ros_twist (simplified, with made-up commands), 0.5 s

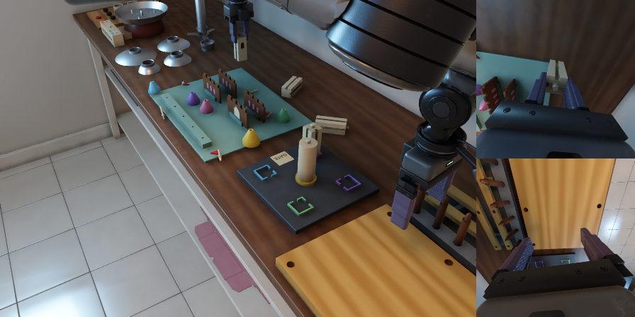R 440 -340 221, 0 0 -100, -89 -46 0, 94. L 306 684 127, 0 0 -100, 95 31 0, 35. Base. Camera 67 -816 748, 11 78 -61, 98 -17 -4

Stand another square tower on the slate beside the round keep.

right_twist: {linear: {x: 0.000, y: 0.000, z: 0.000}, angular: {x: 0.00, y: 0.00, z: 0.00}}
right_gripper: {position: 0.094}
left_twist: {linear: {x: 0.052, y: -0.258, z: 0.074}, angular: {x: -0.01, y: 0.00, z: 0.02}}
left_gripper: {position: 0.030}
cmd_vel: {linear: {x: 0.000, y: 0.000}, angular: {z: 0.000}}
